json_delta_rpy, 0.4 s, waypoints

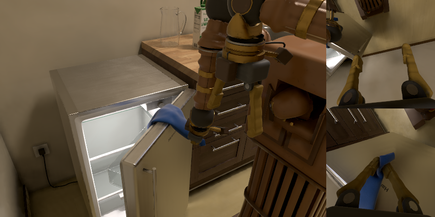R 285 -237 781, -30 -46 -84, 74 44 -51, 4. L 424 44 1083, 0 0 -100, 0 100 0, 100. Camera 744 334 1343, -42 -75 -51, -87 49 0

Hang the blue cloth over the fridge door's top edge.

{"right": {"position": {"x": 23.0, "y": -31.6, "z": -51.6}, "rotation": {"roll": -1.5, "pitch": -3.6, "yaw": 1.3}, "grip": 0.00}, "left": {"position": {"x": 0.0, "y": 0.0, "z": 0.1}}}
